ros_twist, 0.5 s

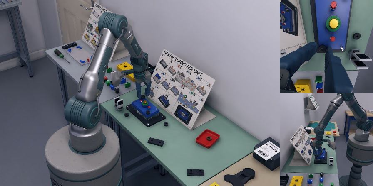R 540 135 934, 0 0 -100, -86 50 0, 28. Base. Camera -745 -1081 2218, 59 56 -58, 68 -74 -2

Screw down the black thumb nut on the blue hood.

twist: {linear: {x: 0.000, y: -0.030, z: -0.003}, angular: {x: 0.00, y: 0.01, z: 2.25}}
gripper: {position: 0.028}
cmd_vel: {linear: {x: 0.000, y: 0.000}, angular: {z: 0.000}}
